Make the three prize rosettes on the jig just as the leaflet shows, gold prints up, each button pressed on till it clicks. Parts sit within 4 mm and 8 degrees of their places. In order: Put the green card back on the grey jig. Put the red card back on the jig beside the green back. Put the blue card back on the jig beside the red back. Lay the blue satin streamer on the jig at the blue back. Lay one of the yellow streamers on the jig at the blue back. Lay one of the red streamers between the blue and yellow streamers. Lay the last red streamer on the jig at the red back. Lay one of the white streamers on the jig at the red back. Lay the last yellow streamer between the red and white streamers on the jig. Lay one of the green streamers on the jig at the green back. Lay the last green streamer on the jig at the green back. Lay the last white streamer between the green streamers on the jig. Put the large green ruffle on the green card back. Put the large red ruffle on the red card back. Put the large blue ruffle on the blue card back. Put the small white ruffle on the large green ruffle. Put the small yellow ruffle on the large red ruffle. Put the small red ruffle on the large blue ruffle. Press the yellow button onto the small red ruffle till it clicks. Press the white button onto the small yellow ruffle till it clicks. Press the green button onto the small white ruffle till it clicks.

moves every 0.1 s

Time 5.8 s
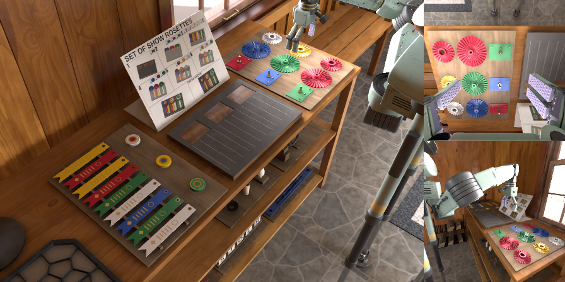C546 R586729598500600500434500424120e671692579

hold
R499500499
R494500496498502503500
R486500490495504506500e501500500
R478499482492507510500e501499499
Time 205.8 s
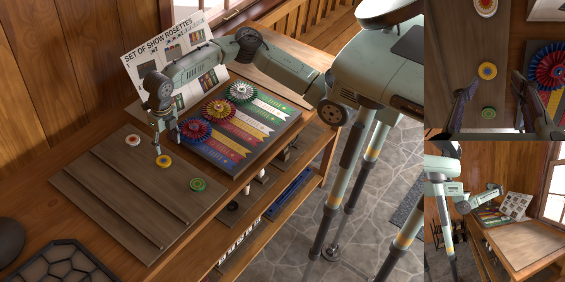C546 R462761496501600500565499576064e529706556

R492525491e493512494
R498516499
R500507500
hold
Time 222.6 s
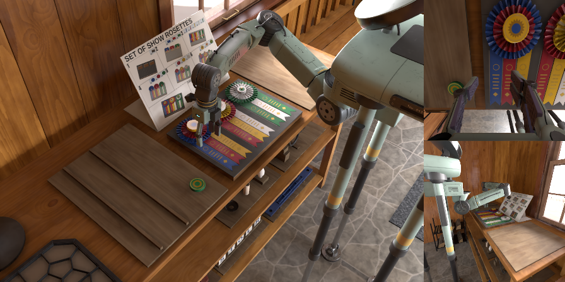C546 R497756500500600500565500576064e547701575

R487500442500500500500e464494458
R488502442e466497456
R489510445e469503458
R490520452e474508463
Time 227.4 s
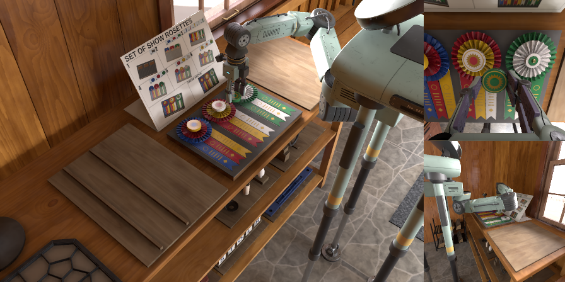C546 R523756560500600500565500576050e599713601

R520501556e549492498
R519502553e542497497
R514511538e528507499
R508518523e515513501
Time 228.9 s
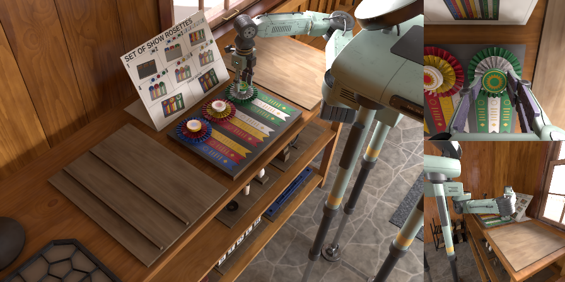C546 R531763580500600500565500576050e618715600

R500506500
R500506500
R500506500
R500506500
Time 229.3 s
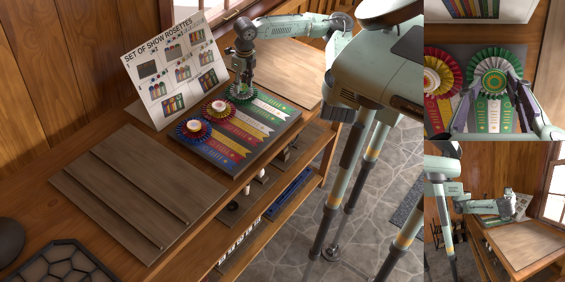C546 R531765580500600500565500576050e618716601

R500508500
R500511500499500500500
R500513500
R500515500
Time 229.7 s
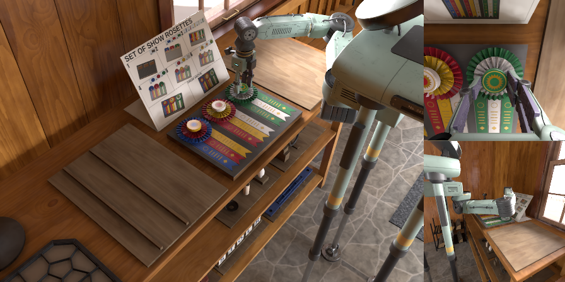C546 R531765580499600500565500576050e618717601

R500516500
hold
hold
R500508500
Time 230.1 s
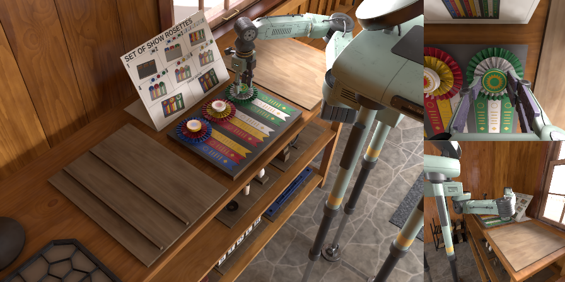C546 R531765580500600500565500576050e618717601

R500502500499500500510e502497499
R500500500e502496499
Re502499500
R500499500500500500500
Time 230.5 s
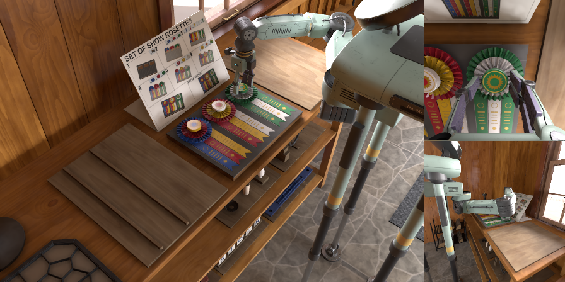C546 R531765580500600500565501576060e618716601

hold
hold
hold
R500491500
R501482500500500500515
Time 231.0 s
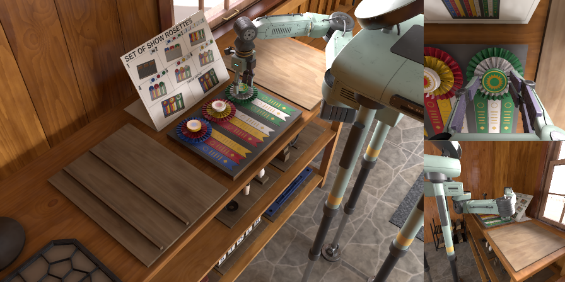C546 R531764580500600500565500576060e618716601

R503472497
R507468494e504484496
R515467488e510481494
R522470482e515483493
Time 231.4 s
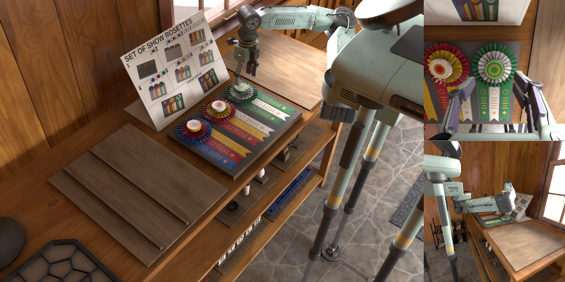C546 R534752577500600500565500576075e620710599

R524475479e516487493
R522482481e514492494
R516488486e511495496
R512492491
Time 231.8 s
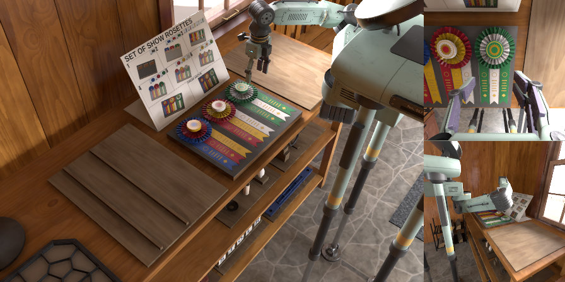C546 R542743570499600500565500576075e626706596

R507496495
R502499498
hold
hold
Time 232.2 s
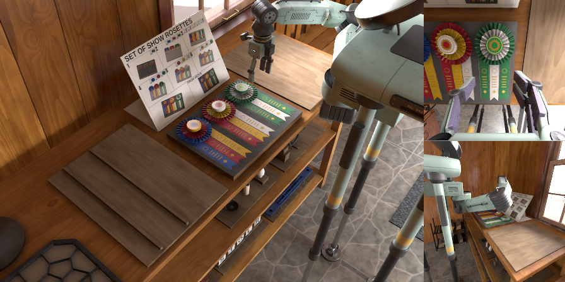C546 R544742568500600500565500576075e627705596

hold
hold
hold
hold
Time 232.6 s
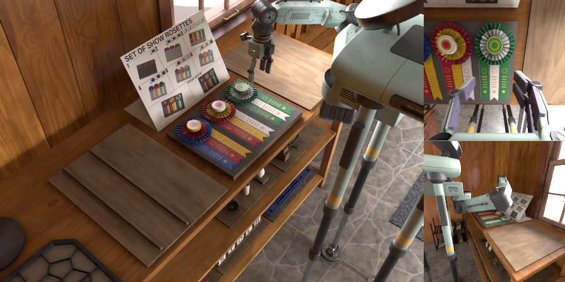C546 R544742568500600500565500576075e627705596

hold
hold
hold
hold
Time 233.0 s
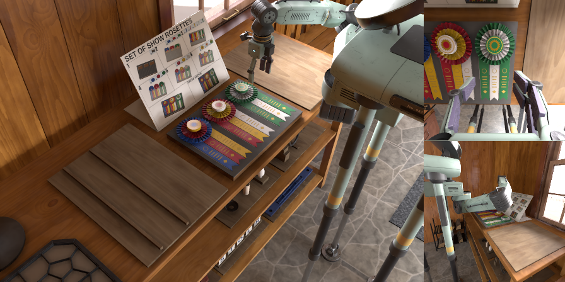C546 R544742568500600500565500576075e627705596

done
